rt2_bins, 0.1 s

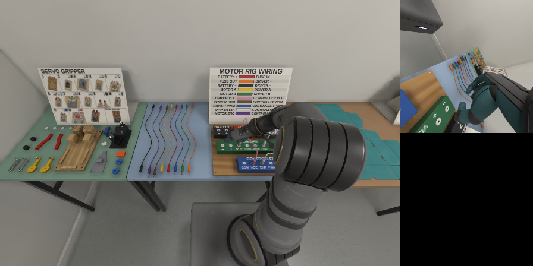R 398 18 155, 28 6 -96, -8 100 4, 13, tips 14 21 91, 14 57 92, 5 36 62. Base. Head 0 52. Camera 14 159 703, 62 0 -79, 0 -100 0

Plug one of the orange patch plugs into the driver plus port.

0 124 148 122 126 150 126 215 128 128 128 128 128 128 128 128 128 128 128 128 128 128
